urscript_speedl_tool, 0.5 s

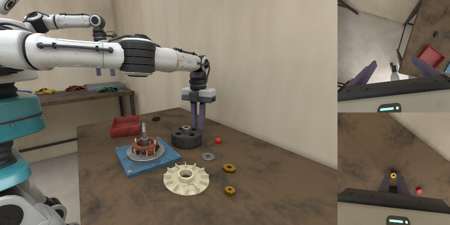R 111 277 673, 0 100 0, 79 0 -61, 21. L -351 53 968, 0 100 0, 78 0 -63, 128. Base. Camera 292, -1 29 96, 100 5 0

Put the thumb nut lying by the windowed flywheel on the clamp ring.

speedl(in_tool([-0.065, -0.019, -0.148, 0.01, -0.01, 0.05]), a=5) # right
rq_move(255) # right
speedl(in_tool([0.000, 0.000, 0.000, 0.00, 0.00, 0.00]), a=5) # left
rq_move(0) # left
set_base([0.000, 0.000, 0.000])
